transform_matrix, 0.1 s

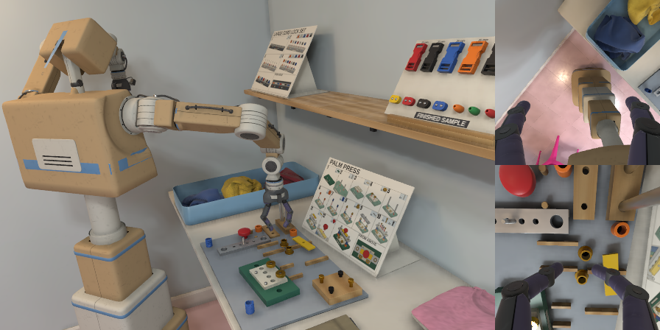R 277 -546 854, 0 0 -100, 69 -73 0, 38, tips 0 -28 146, 0 27 147. L 377 159 1252, 0 0 -100, 0 -100 0, 126, tips 0 75 146, 0 -74 147. Base. Camera -888 -1042 1497, 85 43 -30, 42 -90 -10
right matrix: 0.727 0.687 -0.004 0.277 0.687 -0.727 0.002 -0.546 -0.002 -0.004 -1.000 0.854; gripper: 0.038; thumb: 0.000 -0.028 0.146; index: 0.000 0.027 0.147
left matrix: 1.000 0.000 -0.002 0.377 0.000 -1.000 0.002 0.159 -0.002 -0.002 -1.000 1.252; gripper: 0.126; thumb: 0.000 0.075 0.146; index: 0.000 -0.074 0.147
base: 0.000 0.000 0.000

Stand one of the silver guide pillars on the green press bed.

right matrix: 0.651 0.759 -0.005 0.282 0.759 -0.651 0.002 -0.545 -0.002 -0.005 -1.000 0.860; gripper: 0.029; thumb: 0.000 -0.022 0.146; index: 0.000 0.022 0.147
left matrix: 1.000 0.000 -0.001 0.377 0.000 -1.000 0.000 0.160 -0.001 0.000 -1.000 1.252
